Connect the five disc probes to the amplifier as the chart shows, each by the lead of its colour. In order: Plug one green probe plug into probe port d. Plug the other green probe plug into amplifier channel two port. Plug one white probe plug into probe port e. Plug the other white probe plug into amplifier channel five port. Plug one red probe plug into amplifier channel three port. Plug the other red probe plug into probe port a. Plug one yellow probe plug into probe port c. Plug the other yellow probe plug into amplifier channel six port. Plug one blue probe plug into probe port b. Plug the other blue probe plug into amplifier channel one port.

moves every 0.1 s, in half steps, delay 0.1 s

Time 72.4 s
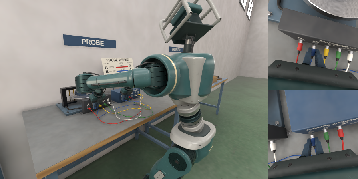C515 R478599528470591529571501570014e566530523 L427600477470591530571500571014e449530388

R484500515 L485500517
R481500518 L480500520
R482500516 L482500519
L488500514
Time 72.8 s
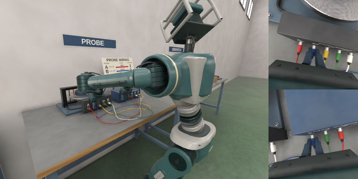C515 R477598529472592529572500570014e564531521 L426600478471591529571500571014e449531390

R495500504 L497500505
R502500499 L502500499
R503500498 L503500498
L502500499500502500500
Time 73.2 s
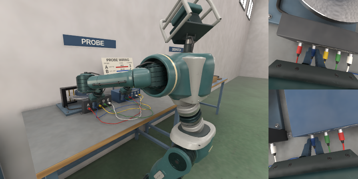C515 R476599530471591529571501570013e565531522 L426600478471591530571500571014e449531390

hold
hold
R502500496502500499516 L502500499500500500516
hold
